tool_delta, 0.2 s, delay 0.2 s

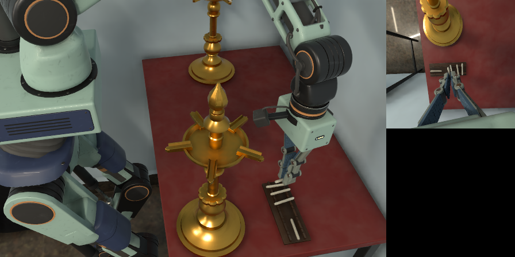R 193 623 483, -2 100 -2, -38 1 92, 5. Base. Camera 1466, 0 71 70, 100 0 0

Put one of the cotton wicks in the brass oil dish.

R517523409501505466495 B500500500
